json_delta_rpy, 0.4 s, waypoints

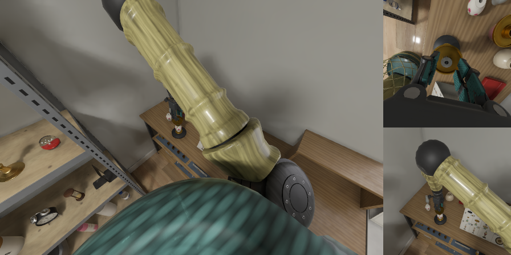R 713 -390 208, 0 0 -100, 18 -98 0, 44. Base. Head -39 50. Camera 110 -48 880, 51 -40 -76, -62 -78 0

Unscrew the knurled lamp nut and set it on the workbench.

{"arm": {"position": {"x": -1.9, "y": 0.8, "z": -23.8}, "rotation": {"roll": 0.0, "pitch": 0.0, "yaw": 0.1}}, "base": {"forward": 0.1, "left": 0.0, "turn_left": 0.0}, "head": {"pan": 0.1, "tilt": -0.1}}
